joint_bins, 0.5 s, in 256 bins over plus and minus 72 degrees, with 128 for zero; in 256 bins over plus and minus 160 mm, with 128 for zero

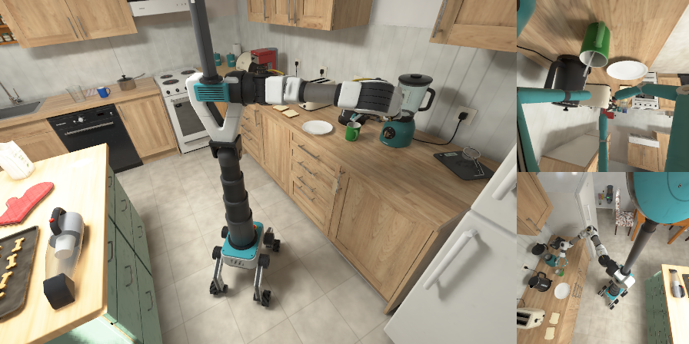R joints 78 114 -107 93 -18 40 18, 421 -615 200, 75 34 -57, -19 93 30, 45, tips 0 -29 168, 25 15 168, -25 15 168. Torso joints 483. Base. Camera -866 -407 763, 76 22 -62, 23 -97 -7

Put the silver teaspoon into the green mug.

128 128 128 128 128 128 128 66 128 128 128 128 128 128 128 128 128 128 128 128 128
